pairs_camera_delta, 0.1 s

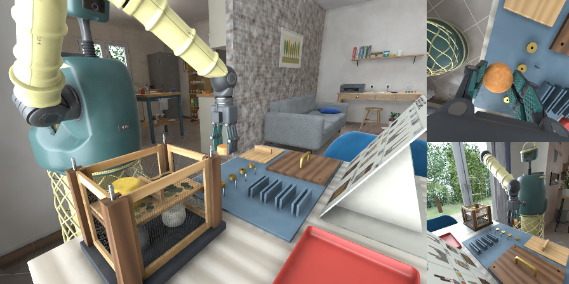R 40 16 726, 3 96 28, 76 16 -63, 53. Base. Camera 328, -3 -96 -29

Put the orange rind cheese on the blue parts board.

position x=+8 y=+35 z=+25 rotation rx=+0.3 ry=+0.0 rz=-0.4 grip=-4 | base forward=+0 left=+0 turn_left=+0.0
